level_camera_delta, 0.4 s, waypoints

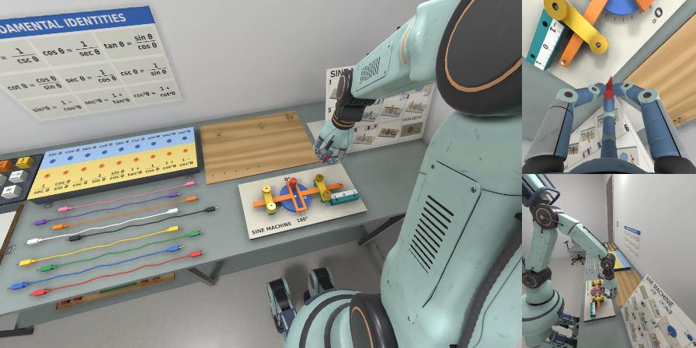R 214 538 419, 0 100 1, -41 -1 91, 12, tips 0 -14 146, 12 7 146, -12 7 146. Base. Camera 635, 0 84 55, 100 0 0

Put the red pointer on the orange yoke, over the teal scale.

R530500445499415499488t500505498i494497497m507496496 B500500500
